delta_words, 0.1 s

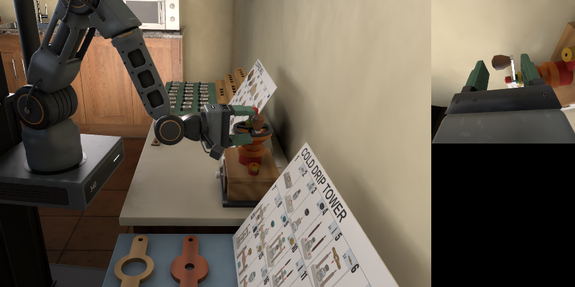R 86 318 823, 98 0 19, -1 100 3, 62. Base. Camera 547, 1 41 91, 100 -3 0

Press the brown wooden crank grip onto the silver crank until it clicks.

R right 19 up 1 away 3 tipright 1 B500500500
